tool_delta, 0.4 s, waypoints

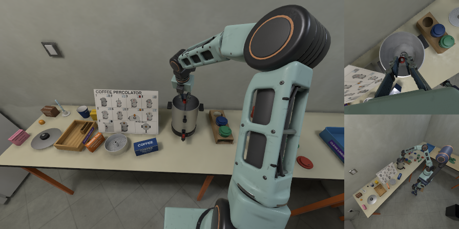R 74 487 618, 14 93 34, 92 0 -39, 21. Base. Camera 771, 0 71 71, 100 0 0

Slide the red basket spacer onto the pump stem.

R512500516500500500479 B500500500
